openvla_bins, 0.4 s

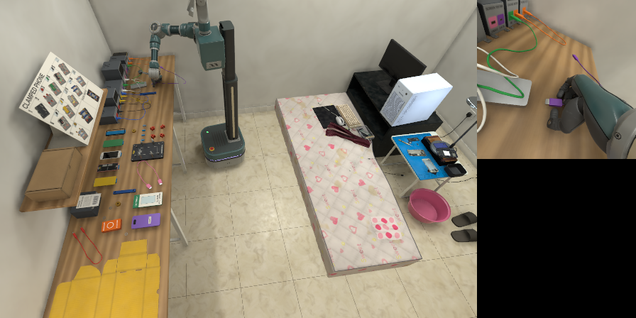R -683 -609 2101, -24 55 80, -1 -82 57, 15, tips 17 25 107, 17 67 108, 6 44 74, -10 41 65, -22 40 59. Base. Camera 1305, -1 -60 -80

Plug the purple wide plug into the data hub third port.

136 122 125 129 94 116 26 128 133 127 128 126 128 128 128 128 128 127 129 128 128 128 128 128 128
